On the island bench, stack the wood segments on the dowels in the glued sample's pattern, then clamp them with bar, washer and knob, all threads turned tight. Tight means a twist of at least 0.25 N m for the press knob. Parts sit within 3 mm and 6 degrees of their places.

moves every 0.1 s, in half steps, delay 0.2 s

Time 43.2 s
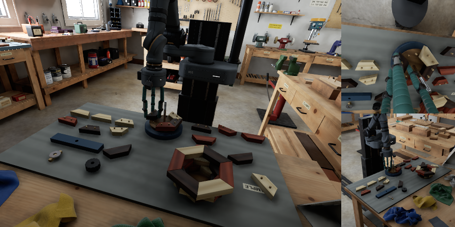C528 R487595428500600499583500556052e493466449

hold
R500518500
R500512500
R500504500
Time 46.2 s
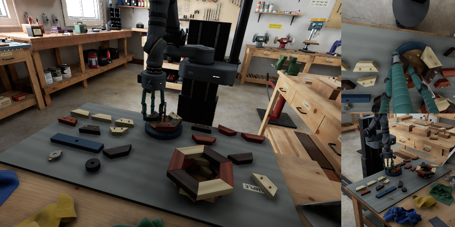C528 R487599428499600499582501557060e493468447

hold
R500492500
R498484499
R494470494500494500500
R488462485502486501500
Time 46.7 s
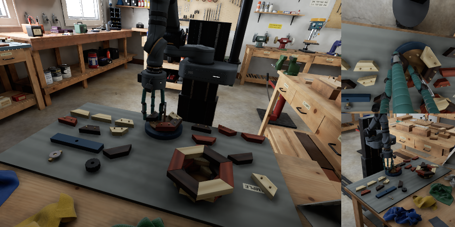C528 R487597428499600499582501557060e493468447

R472468469502472501500
R457482452500456500500
R436498444501440498500
R419510445500428500507
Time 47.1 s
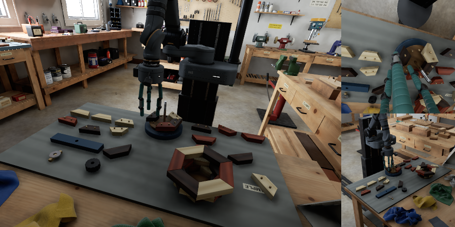C528 R483590423499600500572501569060e493464451

R408524455500426500500
R405534467500428500500
R418540480499440502500
R438538490499454502500
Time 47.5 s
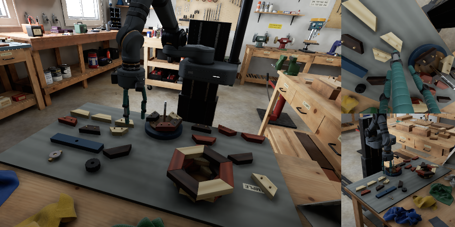C528 R465594412501600501528499596067e483471445

R462526497499472502500
R481514500498486503500
hold
hold
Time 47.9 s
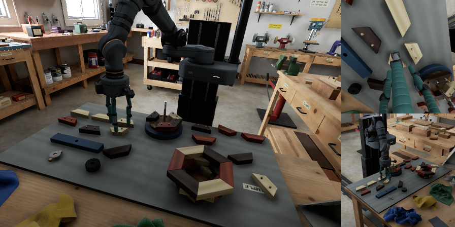C528 R453601410501600501499499600067e474480441

hold
hold
R500506500
R500514500498500499500
R498522499
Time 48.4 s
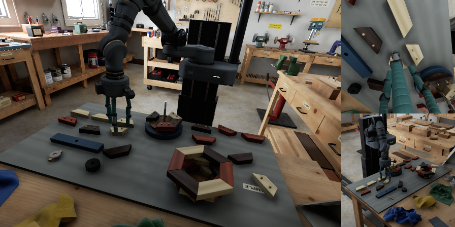C528 R453601410500600500498500600067e474480441

R498526499500500500475
R501524498
R501516498
R502508501
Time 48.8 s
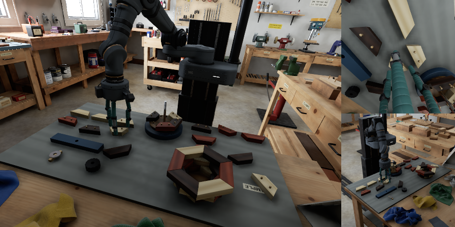C528 R453605410500600500498500600067e472483440

hold
hold
hold
hold
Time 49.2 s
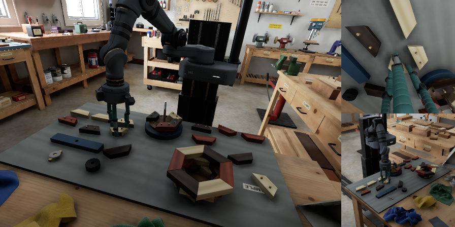C528 R453607410500600500498500600052e472485439

R503494499500496500500
R506484499500488500500
R515464498500470500500
R526446495500452500500
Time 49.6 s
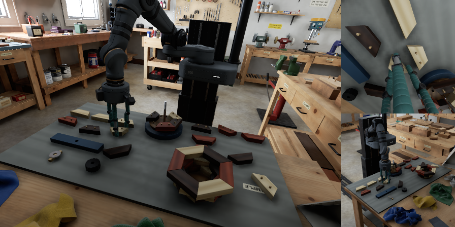C528 R453607410500600500496500600051e472484439

R538440495500434500500
R545444495500420500500
R547462496503416499500e534474514
R549482497503414499500e529486506
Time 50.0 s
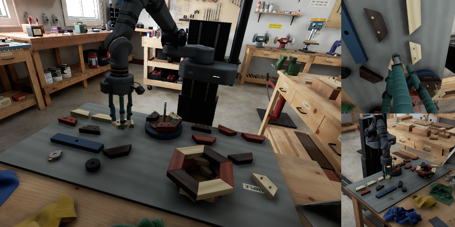C528 R459597409500600499462501593051e478476442

R548494499501414498500e525492501
R548500502501412498500
R549500505500414500500
R550500507500414500500
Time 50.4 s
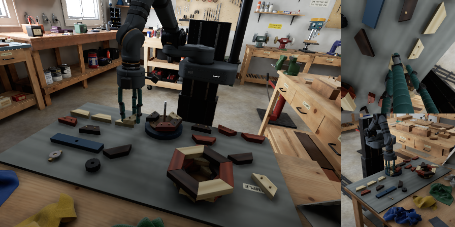C528 R469591408500600500414500551051e485472444

R549500509501414498500
R546500510501416498500
R537502509500428500500
R530506509500444500500
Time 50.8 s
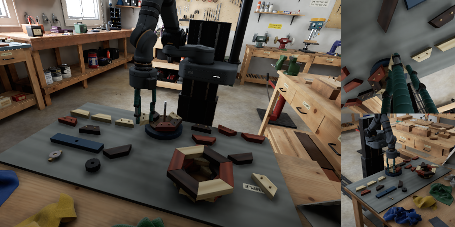C528 R480591410500600500401500487051e491470445

R519508507501464498500
R510510504501482498500
hold
R500502500500498500500
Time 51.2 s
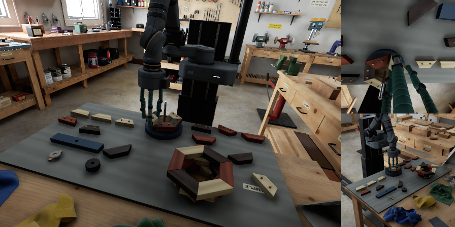C528 R487592412500600500416500446051e494469445

hold
hold
hold
R502502501
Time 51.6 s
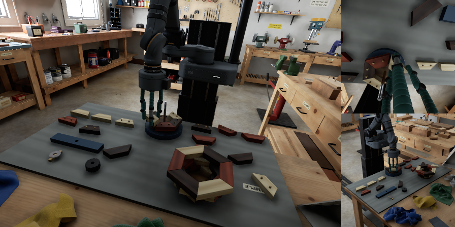C528 R487593412500600500418500443051e494469444

R505504503
R507506504
R507508504
R503510502
R502510501
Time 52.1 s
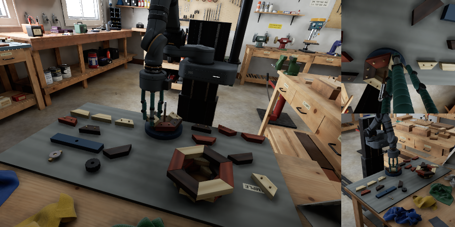C528 R488594412500600500417500444051e495470444

R500510500
R500512500
R500516500
R500518500
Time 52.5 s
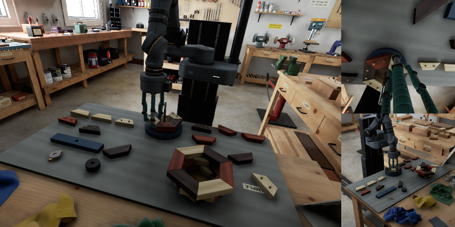C528 R488596413500600500417500444051e495471443

R500516500
hold
hold
R500506500
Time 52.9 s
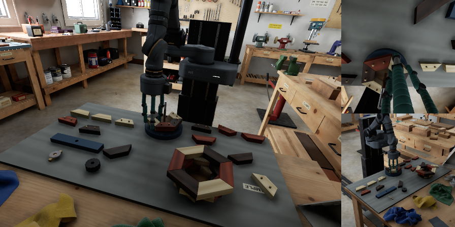C528 R488598413500600500417500444051e494472442

R500502500500500500510
hold
hold
hold
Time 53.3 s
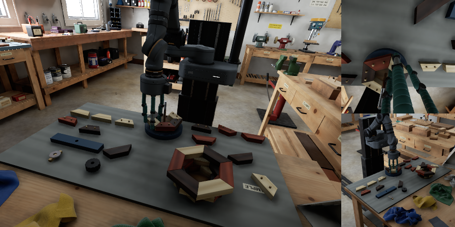C528 R488598413501600500417500444052e494472442

hold
hold
R500492500
R501482498
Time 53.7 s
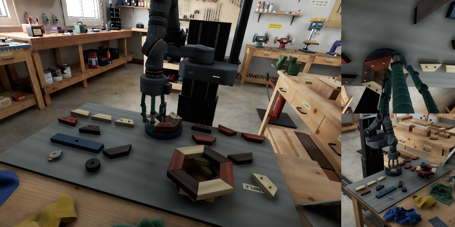C528 R488598413501600500417500444062e494472442

R504466493500498500500
R510452485500492500500
R526452466500480500500
R546464449502466501500
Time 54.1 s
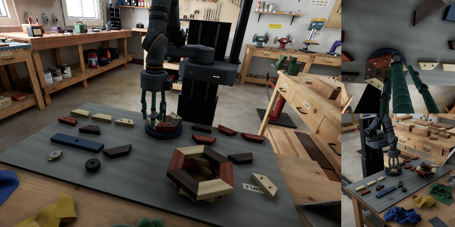C528 R489592412501600500418500442062e495470444

R571482436502454501500
R592498432500448500506
R605514438500444500500e559524454
R609526445500442500500e564530450
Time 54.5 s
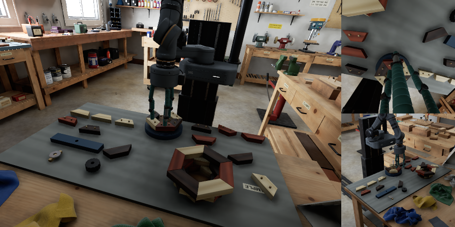C528 R501586400500600500438500422062e502467441

R609540453500444500500
R607552456498448499500
R592552465498454499500
R570542478498464499500
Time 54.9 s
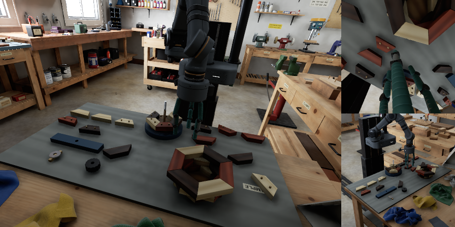C528 R525593389500600501476501403068e517473429

R541526488498480499500
R519514493498490499500
hold
hold
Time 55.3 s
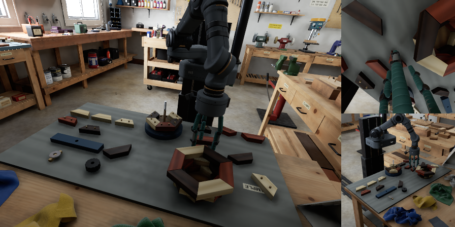C528 R538601384499600501498501400068e528480420

hold
hold
R500506500
R500514500
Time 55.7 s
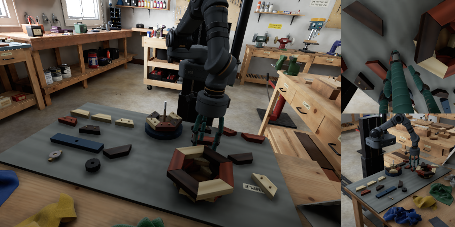C528 R538601384500600500499500400068e528481420

R500522500
R500526500500500500475
R500524500
R500516500
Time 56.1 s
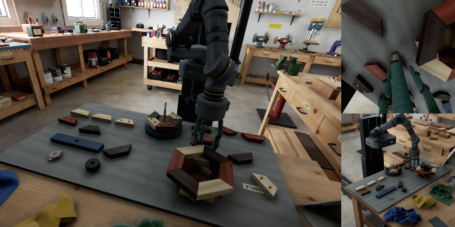C528 R538605384500600500499500400068e529483419

R500508500
hold
hold
hold
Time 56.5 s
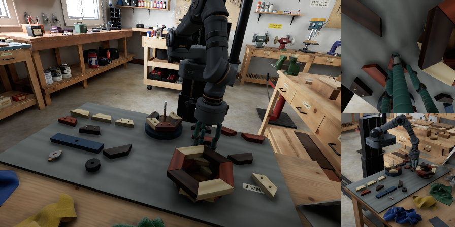C528 R539607384500600500499500400052e529485417

hold
R500496500
R500488500500502500500
R499466502500504500500
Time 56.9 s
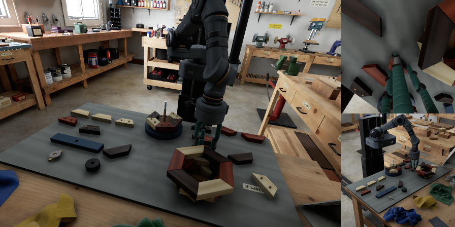C528 R539607384500600500499500400051e529485417

R497446508500508500500
R493430519500522500500
R487424532501540498500
R482436548501560498500
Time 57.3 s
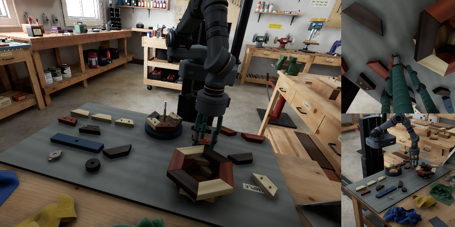C528 R538598385500600500494500400051e528480421

R477456559503576499500
R474478564502584501500
R474492564502586501500e479482553
R474500564503586499500e479488546
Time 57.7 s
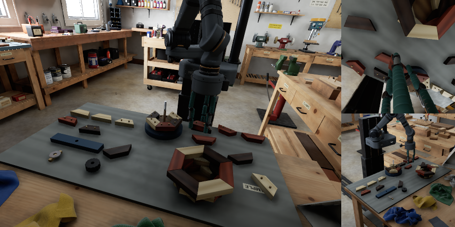C528 R534586396500600499447500415051e523468433

R472500565501586498500
R470500564501586498500
R470500564501586498500
R468500563503586499500
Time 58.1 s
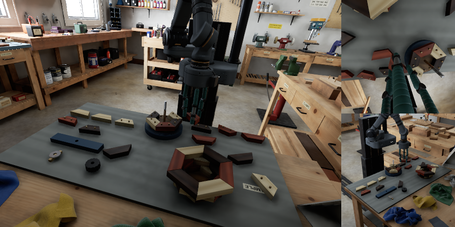C528 R528586410500600499406500465051e519464444

R466500562502586501500
R465500560500586500500
R463500559501586498500
R458500556503586499500e475496544
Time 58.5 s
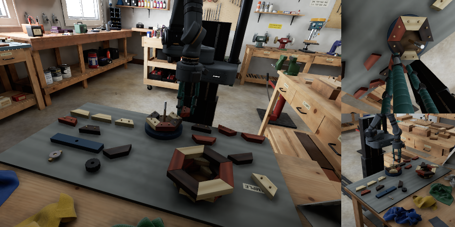C528 R520586424500600500404500529051e515461453

R456500552503586499500e474498552
R451500545502584501500e475500548
R447502536500582500500e472500530
R449508518500570500500e473504514
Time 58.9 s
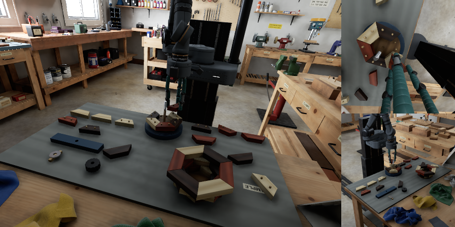C528 R511585435501600500442500582051e509460464

R455518500502556501500
R471528494502536501500
R486532496499518502500
R497524498499506502500
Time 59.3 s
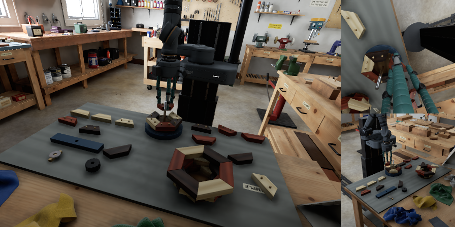C528 R501588439501600501488500599051e503461467

R500514500
hold
hold
hold
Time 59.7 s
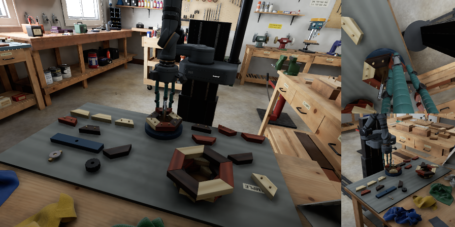C528 R500593438500600500492500600051e502465463

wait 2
R500500493
R500500488501502503500
R501502491
R501508494
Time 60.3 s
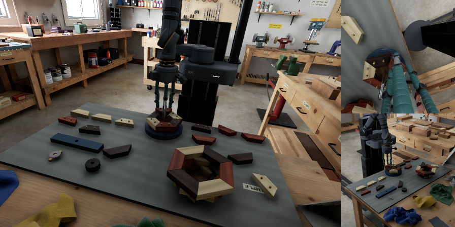C528 R500593437500600500493500600051e502465462

R501512498
R500514500
R500514500
R500518500
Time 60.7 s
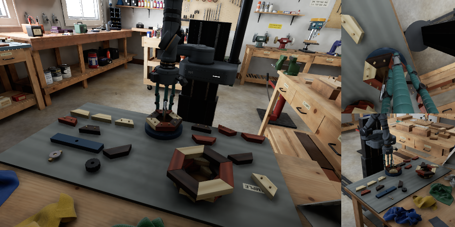C528 R500595436499600500493499600051e502466460

hold
R500510500
hold
hold
R500506500
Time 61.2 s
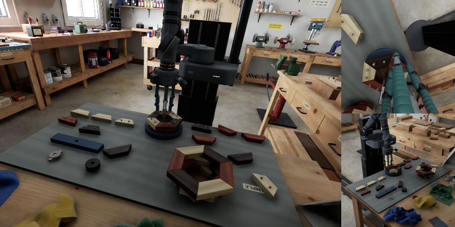C528 R500596436499600500493500600052e502467459

R500502500500498500510
hold
hold
hold
R500498500
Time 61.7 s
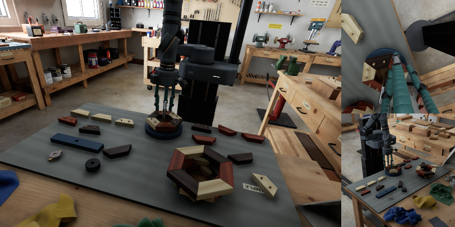C528 R500597436499600500492500600058e502467459

hold
hold
hold
R500492500
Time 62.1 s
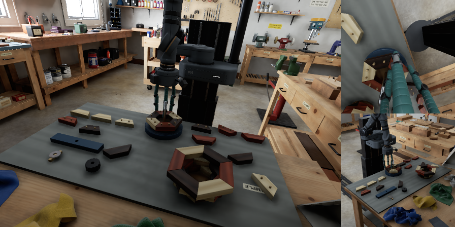C528 R500596436499600500492500600062e502467459

R497484501
R487470502500496500500
R469460500500490500500
R439468488503482499500
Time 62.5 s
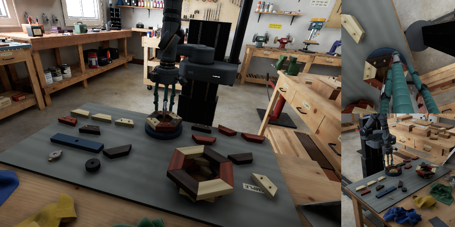C528 R499594436499600500492500600062e502466460

R410484475503472499500
R391496460500466500500
R380500451499460502506
R376500449499458502500
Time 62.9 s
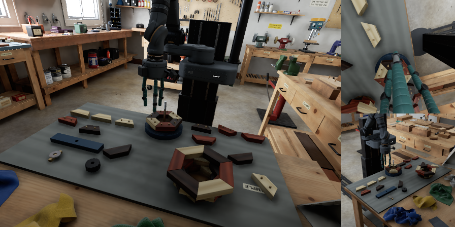C528 R484588433500600500476500597062e495463464

R376500446499460502500
R375502443501460503500
R376504442501458503500
R381508442499460502500
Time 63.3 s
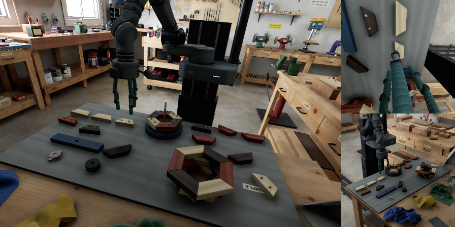C528 R457588421501600500448501585068e480470458

R386516445498462503500
R407530456498468503500
R434544466498478503500
R463548480498488503500
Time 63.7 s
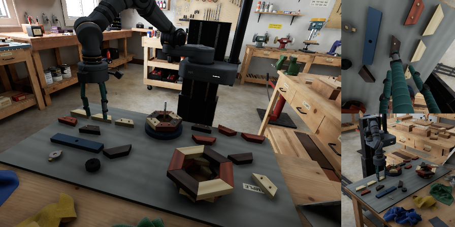C528 R432590410501600500425501567068e466483449

R485544490500494504500
R495530497
R499514497
R501506498
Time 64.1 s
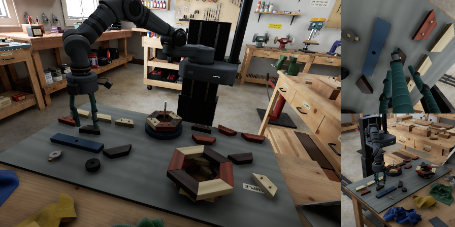C528 R425600407500600500420500560068e460494443

hold
hold
hold
R500506500
R500512500498500499500
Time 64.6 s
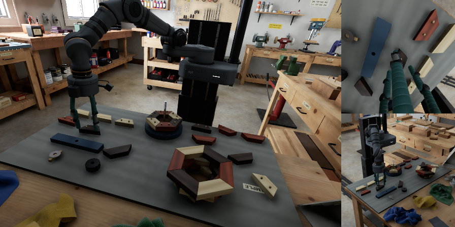C528 R425601406500600500420500560068e460495443

R498522499
R498526499500500500475
R501524498e497524498
R501516498
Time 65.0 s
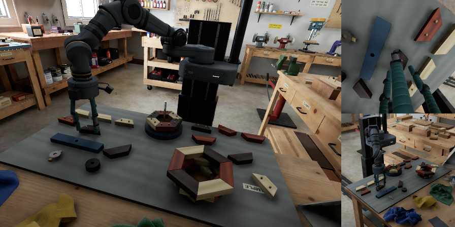C528 R425605406500600499420500560068e459497443

R501508503
hold
hold
hold
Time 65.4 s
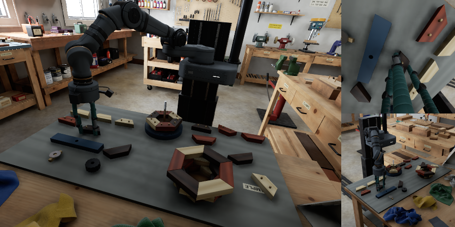C528 R425607406500600500420500560052e459500442

hold
hold
R506498501500504500500
R515492502500510500500
R537474509500526500500
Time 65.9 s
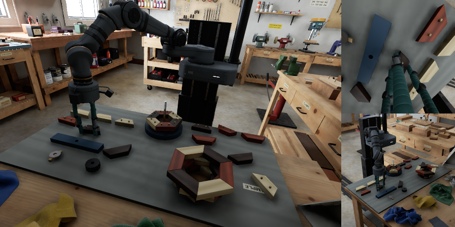C528 R425607406500600500420500560051e459500443

R563456516501542498500
R588438522501560498500
R606430526501574498500
R619436529501582498500
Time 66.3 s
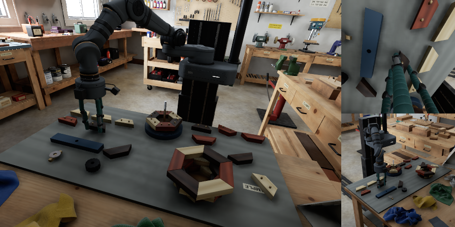C528 R433602408500600499433500574051e464492445

R620448530501584498500
R619464529502584497500
R614482529502580497500
R596498524502568497500e549480516
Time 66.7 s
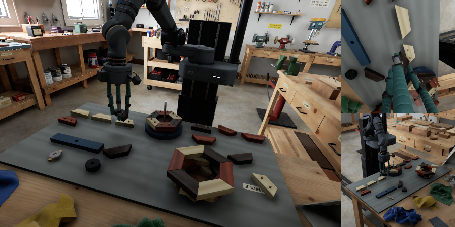C528 R457588414499600499486501599051e479473452

R576506519501552498500
R546508512499534497500
R523508505499518497500
R507506500
